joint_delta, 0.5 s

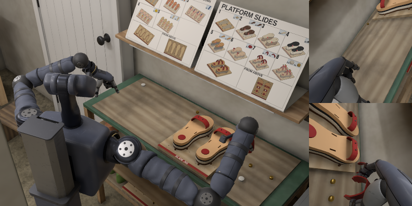R joints 124 109 -96 100 94 -75 -50, 391 -605 919, 23 -33 -92, 84 55 1, 51, tips 15 10 124, 24 77 125, 6 76 125, -10 43 56, -22 42 51. L joints 85 48 -64 114 86 -76 16, 492 110 921, 0 0 -100, -64 77 0, 63, tips 15 6 124, 15 -100 125, 6 -43 74, -10 -41 66, -22 -39 60. Torso joints 512. Base. Camera -837 -717 1991, 74 32 -59, 39 -92 -1

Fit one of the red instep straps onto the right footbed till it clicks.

R502482517577662429370485t501513499i499493500m500494499r500499500l501500501 L500500500499500500500501t500500500i500500500m500500499r500500500l501500500 B500500500
